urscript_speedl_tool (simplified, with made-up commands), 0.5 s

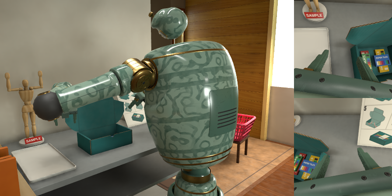R -86 311 1450, -63 71 33, 48 1 88, 75. L -408 322 1150, -19 81 55, 93 -3 36, 75. Base. Camera 1209, 0 18 98, 100 2 0

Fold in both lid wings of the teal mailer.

right: speedl(in_tool([0.062, 0.026, 0.053, 0.09, 0.15, -0.10]), a=5)
right: rq_move(81)
left: speedl(in_tool([0.118, -0.107, 0.052, -0.20, 0.46, 0.29]), a=5)
left: rq_move(81)
set_base([0.000, 0.000, 0.000])
